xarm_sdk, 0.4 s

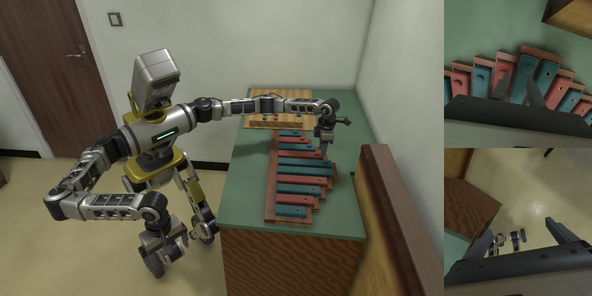R 502 -229 899, 0 0 -100, 0 -100 0, 110. L 469 538 871, 0 1 -100, 71 -71 0, 37. Base. Camera 1030 -365 1652, -66 45 -60, 61 79 -7
right.set_servo_cartesian([502.4, -229.1, 898.6, -180.0, 0.0, 0.0])
right.set_gripper_position(850)
left.set_servo_cartesian([469.2, 537.6, 870.7, -179.9, -0.3, 44.8])
left.set_gripper_position(287)
base.move(0.0, 0.0, 0.0)

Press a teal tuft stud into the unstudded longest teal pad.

right.set_servo_cartesian([502.2, -229.0, 898.7, -180.0, 0.0, 0.0])
left.set_servo_cartesian([373.9, 555.9, 877.6, -180.2, -0.1, 44.4])
base.move(-0.3, 0.0, 0.0)
